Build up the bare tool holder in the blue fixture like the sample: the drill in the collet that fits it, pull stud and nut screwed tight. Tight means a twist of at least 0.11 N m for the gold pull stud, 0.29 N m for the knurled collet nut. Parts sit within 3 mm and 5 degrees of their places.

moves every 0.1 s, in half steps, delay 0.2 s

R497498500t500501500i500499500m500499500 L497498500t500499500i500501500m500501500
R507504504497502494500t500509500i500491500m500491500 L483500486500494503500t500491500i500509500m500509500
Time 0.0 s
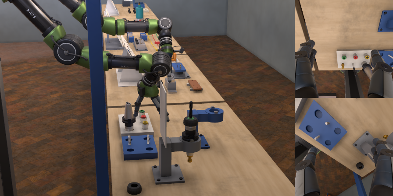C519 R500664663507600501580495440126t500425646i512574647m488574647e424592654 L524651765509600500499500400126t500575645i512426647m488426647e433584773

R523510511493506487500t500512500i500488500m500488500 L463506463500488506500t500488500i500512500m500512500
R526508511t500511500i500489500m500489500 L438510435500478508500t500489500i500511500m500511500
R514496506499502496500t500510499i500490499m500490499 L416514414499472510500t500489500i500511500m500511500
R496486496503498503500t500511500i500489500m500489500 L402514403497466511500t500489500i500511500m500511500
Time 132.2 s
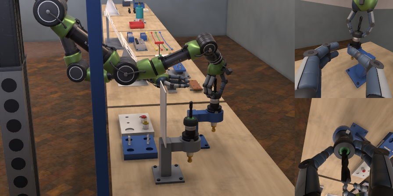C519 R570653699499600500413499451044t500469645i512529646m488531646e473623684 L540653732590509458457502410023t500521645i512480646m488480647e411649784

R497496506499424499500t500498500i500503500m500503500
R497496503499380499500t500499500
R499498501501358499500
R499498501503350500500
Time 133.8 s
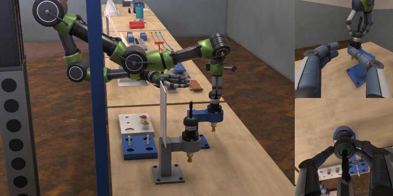C519 R570653700499600499464498407044t500469645i512529646m488531647e481614681 L540653732590509458457502410023t500521645i512480646m488480647e411649784

R496496504503650497500t500510498i500493498m500491498
R496496504501614496500t500504499i500497499m500497499
R497496506501564496500t500500499i500501500m500501500
R497496506500492497500t500499500i500502500m500502500
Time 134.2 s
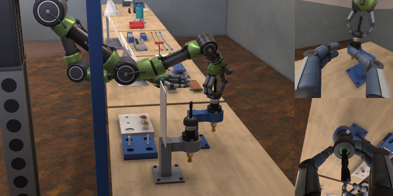C519 R570653699499600500411499454045t500468645i512529646m488531647e473623684 L540653732590509458457502410023t500521645i512480646m488480647e411649784

R497496506499428499500t500498500i500503500m500503500
R497498503499384499500
R499498501500360500500
R499498501501352499500
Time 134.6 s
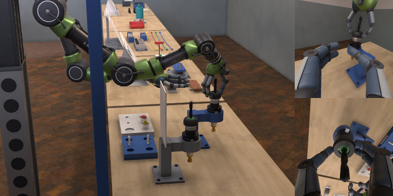C519 R570653700499600499432499427050t500466645i512533646m488534647e474622683 L540653732590509458457502410023t500521645i512480646m488480647e411649784

R499496501503348500500i500501500
R497496503503350500500
R497494503503352500500t500501501i500499500m500498500
R496494504504386501500t500501500
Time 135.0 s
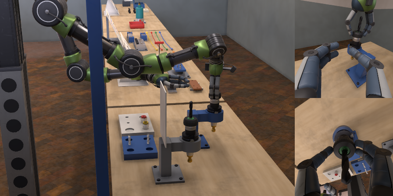C519 R570654700500600498497498400051t500466645i512533646m488534647e484610681 L540653732590509458457502410023t500521645i512480646m488480647e411649784

Rt500510499i500492499m500492499
R494496503503504500500t500521494i500484496m500484496
R494496500500568500500t500524492i500482495m500481495
R494496500500616500500t500521493i500483496m500481495
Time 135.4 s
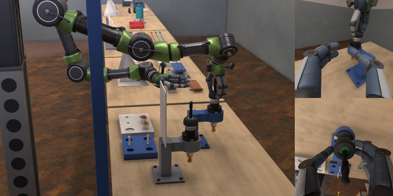C519 R570653700500600500541500409044t500470645i512530646m488532646e490597682 L540653732590509458457502410023t500521645i512480646m488480647e411649784

R494496500500640500500t500517495i500486497m500483496
R494496500501650499500t500515496i500488498m500485497
R493494501503652497500t500513497i500490498m500487497
R494494503503622497500t500513498m500488498
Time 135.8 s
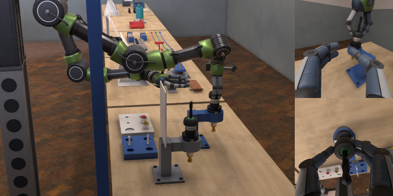C519 R571654700499600498477498403043t500470644i512529646m488531646e481613681 L540653732590509458457502410023t500521645i512480646m488480647e411649784

R494494506503576497500t500512498i500491499
Ri500492499m500489498
Rt500512498m500490498
Rt500511497i500493498m500491498
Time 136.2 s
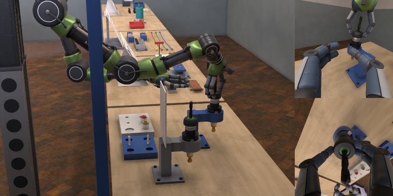C519 R570653699500600500432500427044t500469645i512529646m488531647e475621683 L540653732590509458457502410023t500521645i512480646m488480647e411649784

Rt500509498i500494499
R494496506500504500500t500508498i500495499m500492499
R494496506500534500500
R496496504500578500500t500507499i500495499m500493499
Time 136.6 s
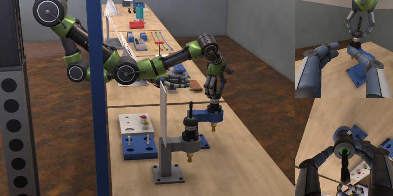C519 R570653699500600500430500428044t500469645i512529646m488531647e475621683 L540653732590509458457502410023t500521645i512480646m488480647e411649784

R496496504501584499500t500503499i500498499m500497499
R496496507500558497500t500499500i500501500m500501500
R496498507500496497500t500499500i500502500m500502500
R496498507499432499500t500498500i500503500m500503500
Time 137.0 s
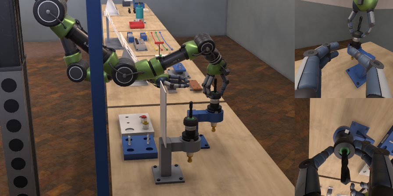C519 R570653699500600500409500458047t500467645i512531646m488532647e472624685 L540653732590509458457502410023t500521645i512480646m488480647e411649784

R497498503500386500500
R499498501500362500500m500501500
R499498501503352500500i500501500
R499496501503350500500
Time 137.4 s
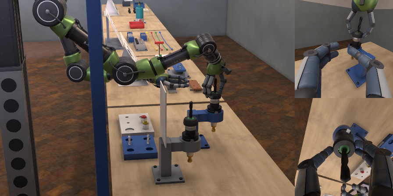C519 R570654700499600498438498421051t500466645i512533646m488534647e476620683 L540653733590509458457502410023t500521645i512480646m488480647e411649784

R497494503504350499500
R497494503503352500500i500499500m500499500
R496494504504382501500t500501500
Rt500509499i500493499m500493499
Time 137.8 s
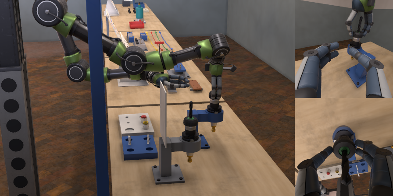C519 R570654700500600498524498403051t500466645i512533646m488534647e486606681 L540653732590509458457502410023t500521645i512480646m488480647e411649784

R494494503503496500500t500520495i500485497m500485497
R496496501500562500500t500528490i500478494m500477494
R496496499500610500500t500519494i500484496m500482496
R494496500501638499500t500513497i500489498m500487497
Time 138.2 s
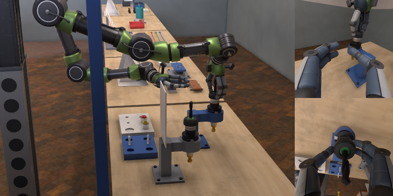C519 R570654700500600499526499403043t500471644i512530646m488531646e489600681 L540653732590509458457502410023t500521645i512480646m488480647e411649784

R494496500501650499500t500511498i500491499m500489498
R496496501501654499500t500510498i500492499m500490498
R494496503501654499500t500510498i500493499m500491498
R494496503501654496500t500509498i500494498m500492498
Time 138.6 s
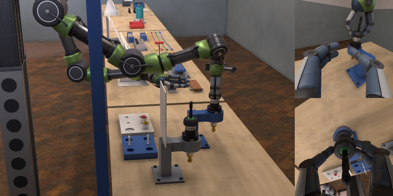C519 R570654699499600499459498409044t500469645i512530646m488531647e479616682 L540653732590509458457502410023t500521645i512480646m488480647e411649784

R496496504501624496500t500505499i500497499m500496499
Rt500501500i500501500m500501500
R497496506500508497500t500499500i500502500m500502500
R497496506499440499500t500498500i500503500m500503500
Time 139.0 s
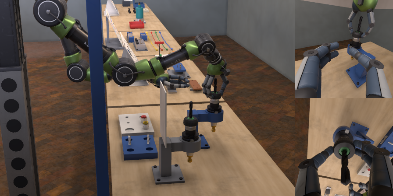C519 R570654699499600500410499456046t500468645i512530646m488532646e472624685 L540653732590509458457502410023t500521645i512480646m488480647e411649784

R497498503500390500500
R499498501501362499500m500501500
R499498501503352500500
R499496501504348499500
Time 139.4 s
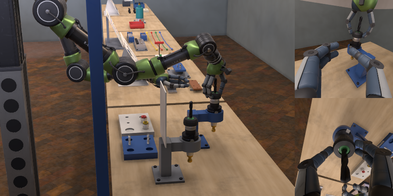C519 R570654700499600498445498417050t500466645i512533646m488534646e476620683 L540653732590509458457502410023t500521645i512480646m488480647e411649784

R497494503504350499500i500501500
R497494503503352500500
R496494504503378500500i500499500
R494494506504422501500t500508499i500493499m500494499
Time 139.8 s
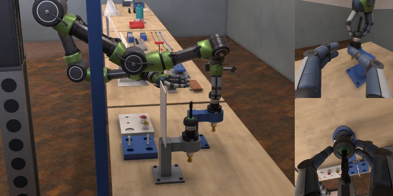C519 R570654699500600498513498401051t500466645i512534646m488534646e486606681 L540653732590509458457502410023t500521645i512480646m488480647e411649784

R493494504503488500500t500519495i500485497m500485497
R496496501500556500500t500529490i500478494m500477494
R496496499500608500500t500521493i500483496m500481496
R494496500500636500500t500516496i500487497m500485497
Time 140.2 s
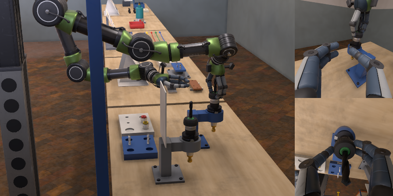C519 R570654700500600499534499406043t500471644i512530646m488532646e489600681 L540653732590509458457502410023t500521645i512480646m488480647e411649784

R494496500501648499500t500514497i500489498m500487498
R496496501501652499500t500513497i500490498m500488498
R494496503503654497500t500512497i500491498m500489498
R494496503503654497500m500490498
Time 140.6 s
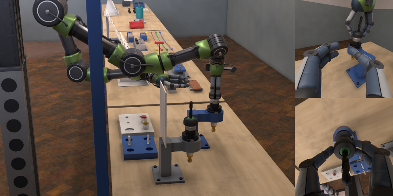C519 R570654700499600498461498408044t500470644i512530646m488531646e479616682 L540653732590509458457502410023t500521645i512480646m488480647e411649784

R496496504501628496500t500506499i500496499m500495499
R496496504501582496500t500501500i500500501m500501500
R497496506500516497500t500499500i500502500m500502500
R497496506499446499500t500498500i500503500m500503500
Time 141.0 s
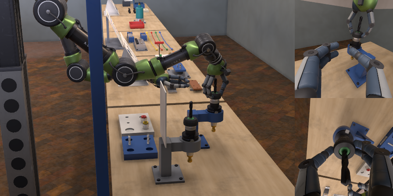C519 R570654699499600500409500458046t500468645i512531647m488532646e472624685 L540653732590509458457502410023t500521645i512480646m488480647e411649784

R497498503500396500500
R499498501500366500500m500501500
R499498501501354499500
R499496501504348499500
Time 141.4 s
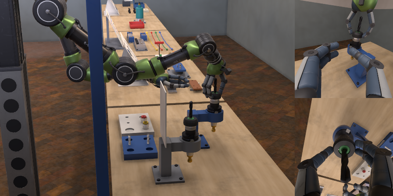C519 R570654700499600498443498418050t500467645i512533646m488534646e475620683 L540653732590509458457502410023t500521645i512480646m488480647e411649784

R497494503504348499500
R497494503503350500500
R497494503503374500500t500500501
R493494504504418501500t500507499i500495499m500494499
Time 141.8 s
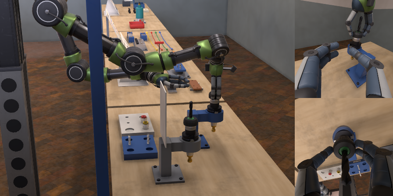C519 R570654700500600498521498402050t500466645i512533646m488534646e485606681 L540653732590509458457502410023t500521645i512480646m488480647e411649784

R494494503503480500500t500518496i500487498m500486498
R496496501500550500500t500527491i500479495m500478495
R497496500500604500500t500521493i500483496m500481496
R496496501500634500500t500515496i500489498m500487497
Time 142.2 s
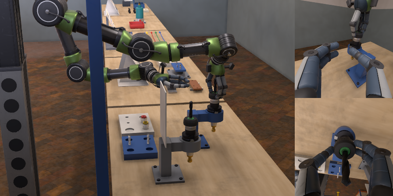C519 R570654700500600499529499404043t500470644i512529646m488531646e489599681 L540653732590509458457502410023t500521645i512480646m488480647e411649784

R496496501503626500500t500513497i500491498m500489498
R494496503504588499500t500511498i500492499m500490498
Rt500510498m500491498
Rt500510498i500493499
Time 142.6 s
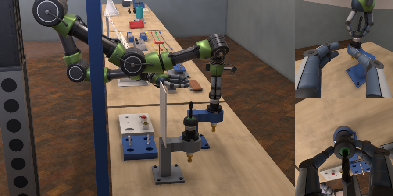C519 R570654700499600499472499404044t500470645i512530646m488531646e480614681 L540653732590509458457502410023t500521645i512480646m488480647e411649784

Rt500509498
Rm500492499
Ri500494499
R494496503500520500500
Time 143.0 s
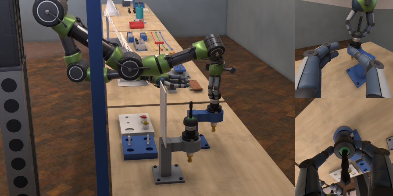C519 R570654700500600500464500407044t500470645i512530646m488531646e479616681 L540653732590509458457502410023t500521645i512480646m488480647e411649784

R494496503499564501500t500508498
R494496503499606501500
R494496503499634499500m500493498
R496496504500626497500t500505499i500497499m500496499
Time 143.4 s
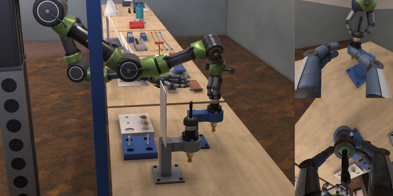C519 R570654699499600500442499419044t500469645i512530646m488531647e476619682 L540653732590509458457502410023t500521645i512480646m488480647e411649784

Rt500501500i500499500m500501500
R499498504500522497500t500499500i500502500m500502500
R499498504499452499500t500498500i500503500m500504500
R497498503499398499500
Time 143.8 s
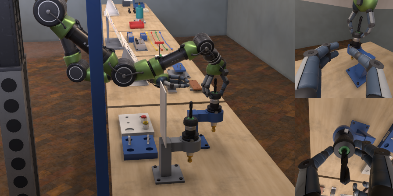C519 R570654700499600500409500458047t500468645i512531646m488532646e472624685 L540653732590509458457502410023t500521645i512480646m488480647e411649784

R499498501500366500500m500502500
R499498501501354499500
R499496501503350500500
R497496503504350499500t500499500
